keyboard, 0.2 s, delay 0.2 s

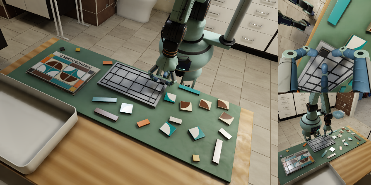R 167 625 683, 0 100 -1, -41 -1 -91, 43, tips 0 -28 133, 24 14 132, -27 16 133. Base. Camera 1516, 7 72 69, 100 -9 0

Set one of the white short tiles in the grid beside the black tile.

> d2 r2 s3 x2 thumb 0 -1 1 index 1 0 0 middle -1 1 0
